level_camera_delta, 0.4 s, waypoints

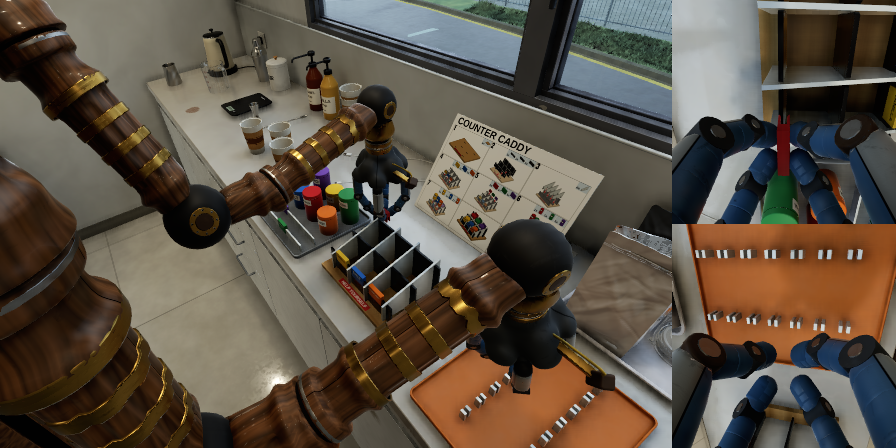R 233 586 332, 20 97 15, -96 16 23, 25, tips 0 -23 179, 22 0 178, 0 22 178, -23 0 178. L 62 623 769, 4 100 3, -21 4 -98, 17, tips 0 18 179, 18 -1 179, 1 -18 179, -18 1 178. Base. Camera 1641, -6 65 76, 100 9 0

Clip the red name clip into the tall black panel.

R500500500500500500499t500500500i500500500m500501500r500500500 L510507494500500499485t500496499i496503498m497503499r502497499 B500500500
